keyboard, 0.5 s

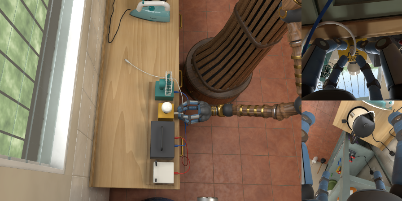R 115 1113 1331, -5 100 -2, -95 -4 31, 195, tips 0 -110 179, 109 0 179, 0 109 179, -109 0 179. L 192 1520 411, -99 11 -4, 10 63 -77, 36, tips 0 28 179, 27 0 179, 0 -28 179, -28 0 178. Base. Camera 1560, 1 95 31, 100 -1 0

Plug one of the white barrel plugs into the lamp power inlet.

L> d1 k3 e2 j2 x18 thumb 0 -10 0 index -9 0 0 middle 0 10 0 ring 8 0 0
